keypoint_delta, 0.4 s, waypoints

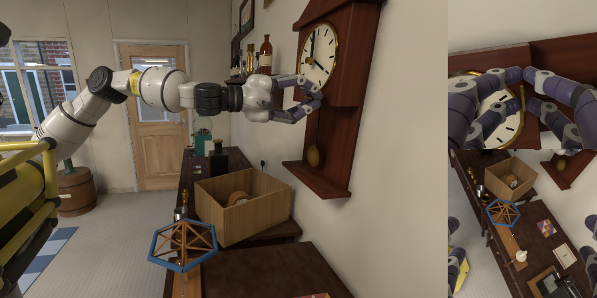R -314 4 218, 47 61 64, 88 -31 -35, 202, tips 29 -117 235, 29 116 235, -29 116 235, -29 -116 235. L 286 35 703, 99 0 14, -2 99 15, 0, tips 30 12 234, 29 -11 234, -29 -12 234, -29 17 236. Camera 1479, 0 29 96, 100 1 0

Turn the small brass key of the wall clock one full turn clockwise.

R500500500i500500500m500500500 L485499496499522499499478500t500512501i500487501m500488500r500507499
